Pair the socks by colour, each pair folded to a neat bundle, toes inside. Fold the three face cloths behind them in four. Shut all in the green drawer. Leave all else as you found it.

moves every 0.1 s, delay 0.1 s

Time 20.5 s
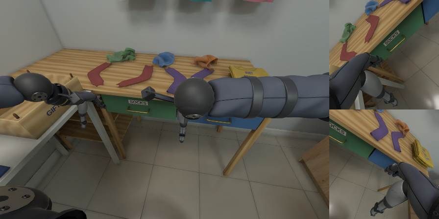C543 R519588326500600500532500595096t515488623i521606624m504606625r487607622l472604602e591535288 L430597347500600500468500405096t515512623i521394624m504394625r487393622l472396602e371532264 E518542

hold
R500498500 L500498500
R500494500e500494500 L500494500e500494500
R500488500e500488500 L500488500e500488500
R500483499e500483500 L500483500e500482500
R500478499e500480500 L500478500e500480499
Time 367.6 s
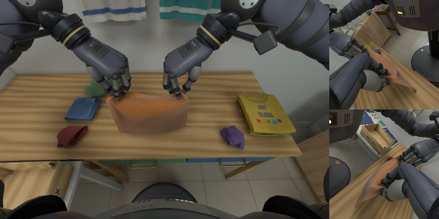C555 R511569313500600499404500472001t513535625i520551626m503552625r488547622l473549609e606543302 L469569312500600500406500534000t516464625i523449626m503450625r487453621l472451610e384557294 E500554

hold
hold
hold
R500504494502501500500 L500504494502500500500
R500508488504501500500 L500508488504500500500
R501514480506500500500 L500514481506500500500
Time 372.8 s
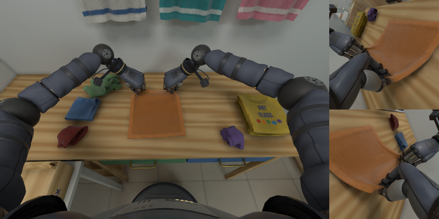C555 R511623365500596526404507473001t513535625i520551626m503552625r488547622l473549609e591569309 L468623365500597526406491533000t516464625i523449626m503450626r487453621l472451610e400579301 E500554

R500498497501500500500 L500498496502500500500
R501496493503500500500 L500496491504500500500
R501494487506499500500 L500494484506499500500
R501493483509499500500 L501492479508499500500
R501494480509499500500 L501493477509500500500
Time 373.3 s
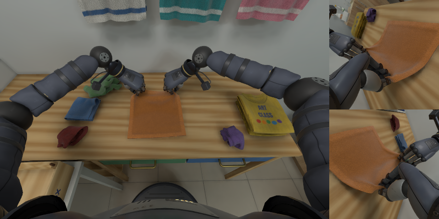C555 R512621361500594534404510473001t513535625i520551626m503552625r488547622l473549609e597567307 L469621360499594534406488531000t516464625i523449626m503450626r487453621l472451610e394579297 E500554

R501496480510499500500 L501496477510501500500
R501499480510498499500 L501499477510501500500
R501501480510498499500e516494491 L501501478510500500500
R501502479511498499500e514497491 L500502478511501501500
R501502478512498499500e514501490 L500503478512502501500
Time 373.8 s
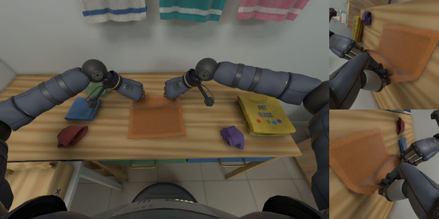C555 R512620351500586552405516473001t513535625i520551626m503552625r488547622l473549609e605565302 L469620349500586552406482529000t516464625i523449626m503450626r487453621l472451610e385579287 E500554

R501503477512498499500 L501503479512502501500
R501504478512498498500 L501504479512501501500
R501505480511498498500 L501505481511501502500
R501507482510497498500 L501507481510502502500
R502511483510497498500 L501510482510502502500
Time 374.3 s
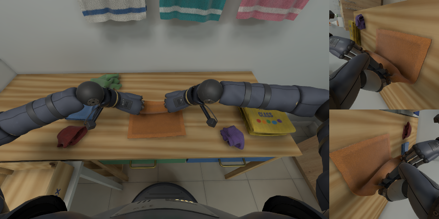C555 R512622341500573568407525473001t513535625i520551626m503552625r488547622l473549609e610569297 L469622339499573569408473527000t516464625i523449626m503450626r487453621l472451610e379580278 E500554

R501512483510498498500 L501512483510502502500
R501513483509498498500 L501513484509502502500
R501513485509498497500 L501513485508502502500
R501513487509498497500 L501514486508501502500i496520491
R500514487508498497500 L501514487508501502500
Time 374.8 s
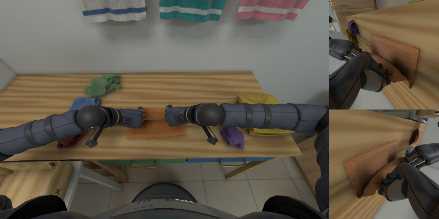C555 R513628333500560580409533475001t513535625i520551626m503552625r488547622l473549609e612578292 L470628331499560580409466525000t516464625i522449626m503450625r487453621l472451610e376585270 E500554

R501514487508498497500 L501514488508502502500
R500513489508498497500 L500514489508502503500t503467485
R501511492506498498500 L500511491506501502500
R500508494504499498500 L501508494504501501500
R500504497 L500504497
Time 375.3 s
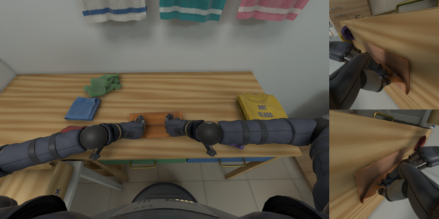C555 R513634328500550586412540476001t514535625i520551626m503552625r488547622l473549609e611585289 L470634326500550586411460523000t516464625i521449626m503451625r487453621l472451610e376589265 E500554

hold
hold
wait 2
R501502499501500500500 L501502501501500500500
R501503499502499500500 L501503501502500501500
R501504499502499500500 L500504501502499501500
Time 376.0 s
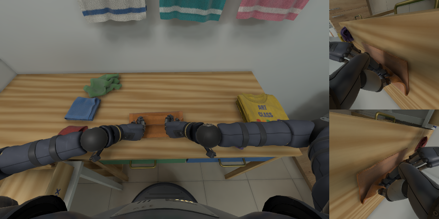C555 R513635327500549587412541476001t514535625i520551626m503552625r488547622l473549609e612586288 L470635326500549587412459523000t516464625i521449626m503451625r487453621l472451610e377590264 E500554

R500503499502500500500 L500503502502499500500
R500502499 L500502502
hold
hold
hold
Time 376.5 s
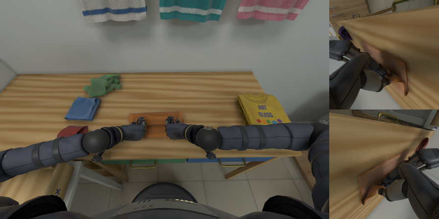C555 R513636327499547588412541477001t514535625i520551626m503552625r488547622l473549609e611587287 L470636326499547588411459521000t516464625i521449626m503451625r487453621l472451610e377591264 E500554

hold
Rt505530487i499484493m501494497r500501500l499502500 Lt502470487i498517492m501507496r500498500l500498500
Rt503515494i501499499m501502499r499507500l499505500 Lt501485494i500504498m501497499r500492500l498490501
Rt501497499i499511500m501511500r499517500l499516501 Lt499503499i499489500m501487500r500480502l499484501
Rt499490499i496516500m501511500r500518500l500518500 Lt498510500i499485500m501483501r500486501l500486500
Rt500488500i498515499m500513501l501512500 Lt498513500i499488498m500487499r501493499l501487499
Ri499508499m500507500r501506500l501507499 Lt499509500i500492499m500493499r500495499l501495499
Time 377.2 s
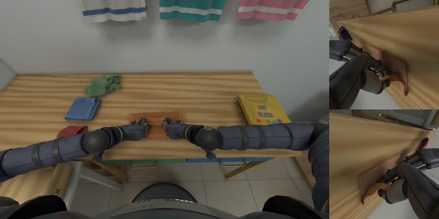C555 R513636327499547588412541477022t515528624i521566626m504565625r487566622l472567609e611587287 L470636326499547588411459521022t515471624i521435626m504434626r488437622l472434610e377591264 E500554

Rt500498500m500503500r500502500 Lt500503500i500497500m500498500l501497499
Ri500499500
Li500501500l500499500
Li500501500m500501500
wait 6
R500497496498500500500 L499496496498500500500
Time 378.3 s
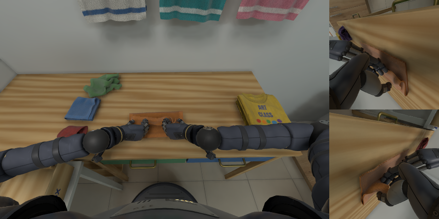C555 R513636327499547588412541477026t515526624i521567625m504568625r487568622l472570609e612587287 L470636326499547588411459521027t515474624i521433625m504433625r487432622l472430609e377591264 E500554

R500493492496501501500 L499492492496500499500
R500488491494501502500 L499489490494500498500
R500486492492502502500 L499486492492499497500
R500485497491503503500 L499485497490498497500
R499486501490503504500 L499486502489497496500
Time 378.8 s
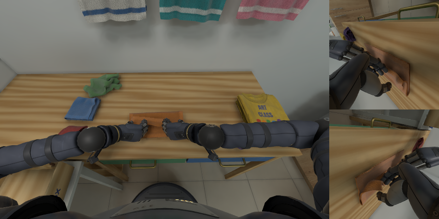C555 R513631324500556583410536475026t515526624i521567625m504568625r487568622l472570609e612583289 L470631323500556583410464524027t515474624i521433625m504433625r487432622l472430609e375586265 E500554

R500485506489503504500 L499486506489496496500
R501485509487504504500 L499486508488496495500
R501485511486505505500 L499487510487495495500
R501487512486505505500e502479507 L498488511487495495500
R501490512487506505500 L499490511487495495500
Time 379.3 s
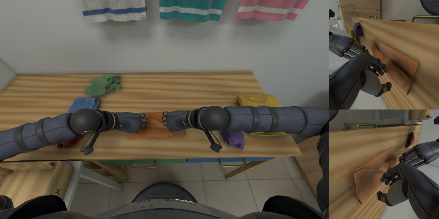C555 R513624327500573568406523475026t515526624i521567625m504568625r487568622l472570609e614574292 L469624326499573568406477524027t515474624i521433625m504433625r487432622l472430609e375581271 E500554

R501493512487506504500 L499492512487494495500
R501496513487506504500 L499495512487494496500
R501498515487506504500 L499497513487494496500e504495512
R501499516487506503500 L499498515487493496500
R501499518487507503500 L499498517486493497500
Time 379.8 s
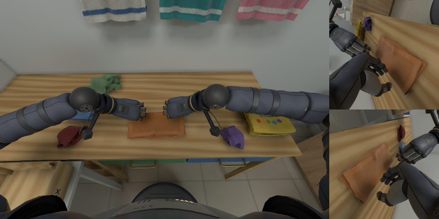C555 R514622333500587549402510482026t515526624i521567625m504568625r487568622l472570609e612569295 L468622332500587549402490518027t515474624i521433625m504433625r487432622l472430609e377579277 E500554

R500499519486507503500 L499498517486493497500
R500499518487507503500 L499499517487493497500
R501499517488507502500 L499499515489493497500
R501499514490506502500 L499498513490494498500
R500499510493504502500 L499499510493496499500
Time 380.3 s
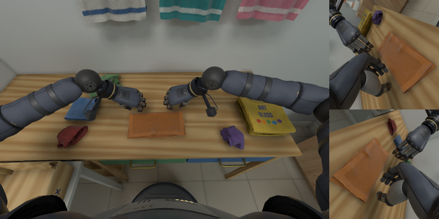C555 R514622342501596527400502493026t515526624i521567625m504568625r487568622l472570609e608569299 L468621339500596527400498506027t515474624i521433625m504433625r487432622l472430609e382579284 E500554

R500500507496502501500 L500500507496498499500
R500500503498501500500 L500500503498499499500
hold
hold
hold
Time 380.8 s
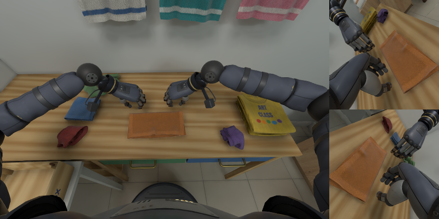C555 R514622344500598521400501496026t515526624i521567625m504568625r487568622l472570609e607569299 L468621341500598521400500503027t515474624i521433625m504433625r487432622l472430609e383580285 E500554

R511497501498501500500t500495500i500505500m500505500r500505500l500505500 L499502498499499500500t500504500i500496500m500496500r500496500l500496500
R523493501496502500500t500487500i500514500m500513500r500513500l500513500 L498504496498499500500t500506500i500493500m500493500r500493500l500493500
R535489502494504500500t500484500i500516500m500515500r500513500l500515500 L498506493497499499500t500506500
R543487502493505501500m500511500r500511500e523489481 L498507491496499498500
R547486502492505501500 L497507490496498498500
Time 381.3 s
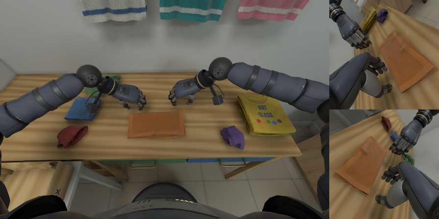C555 R525618344501599515400501500054t515513624i521582625m504581625r487580622l472584609e615566293 L467623339501598518400501502039t515480624i521426625m504426625r487426622l472424609e382580283 E500554

R547485502492504500500 L496507491496498498500
R547486502492505500500l500501500 L496508491496498498500
R547487501493505500500 L496508491496499498500
R547488499495506500500 L496508491496499498500
R547489498497507500500 L496508491496498498500
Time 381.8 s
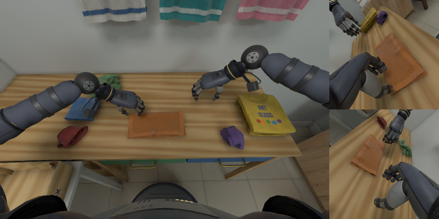C555 R550611344500600502400500509060t515509624i521584625m504584625r487584622l472587609e625562282 L465628334504599510400504499040t515481624i521426625m504426625r487425622l472423609e380581279 E500554

R548490497499507500500e518490473 L496507491496498498500
R547491497500507500500e516489474 L496507491496498499500
R544492498500507499500 L497507492496499499500
R539493498499506499500 L497507493496499498500
R530494498499504500500 L497506494497499498500
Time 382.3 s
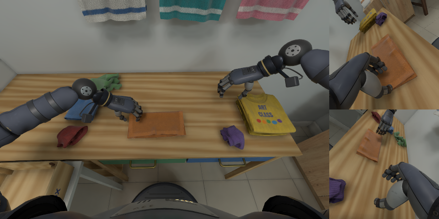C555 R575606343500600501402500522060t515509624i521584625m504584625r487584622l472587609e633558269 L463631329507600503400507496040t515481624i521426625m504426625r487425622l472423609e378582276 E500554

R521496498500503500500 L498504496498499499500
R511498499 L499501498
R504499500
hold
hold
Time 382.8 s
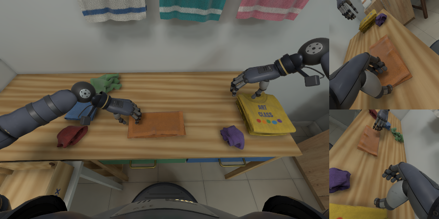C555 R583604342500600500403500525060t515509624i521584625m504584625r487584622l472587609e634557266 L463633328508600501401508494040t515481624i521426625m504426625r487425622l472423609e377582275 E500554

L500507500
L500514500
L500518500
L500516501
L500510500
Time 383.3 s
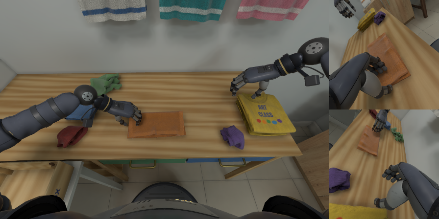C555 R583604342500600500403500525060t515509624i521584625m504584625r487584622l472587609e634557266 L463638328508600501401508494040t515481624i521426625m504426625r487425622l472423609e379585275 E500554

hold
hold
hold
L500501500
L500502500
